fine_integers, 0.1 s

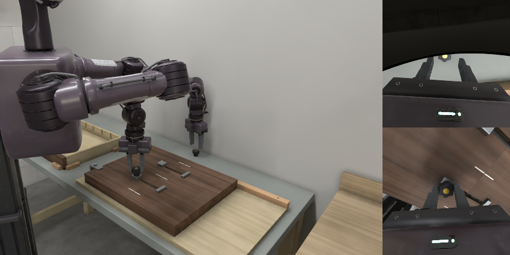R 318 72 81, 1 -1 -100, 92 -40 1, 32. L 644 287 46, 5 2 -100, 33 -94 0, 52. Base. Camera 147 -933 630, 34 87 -35, 94 -35 3
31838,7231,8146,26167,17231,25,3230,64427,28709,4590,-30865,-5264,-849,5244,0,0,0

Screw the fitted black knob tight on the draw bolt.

31764,7223,8082,26330,16999,-30,4830,64400,28705,4594,-30864,-5265,-847,5244,10,-7,3
